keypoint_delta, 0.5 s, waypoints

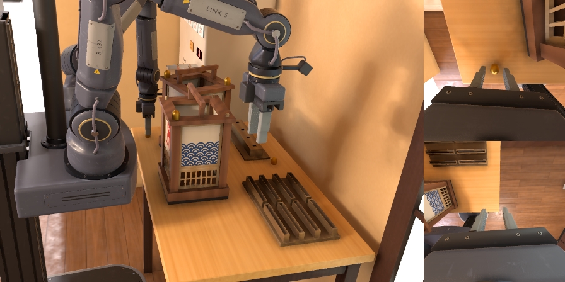R 123 392 847, 0 100 0, 33 0 -95, 36. L -202 724 1535, 0 100 0, 17 0 -99, 40. Base. Camera 756, 3 44 90, 100 -6 0

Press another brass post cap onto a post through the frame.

R500500500 L499517500494499538508500459 B500500500
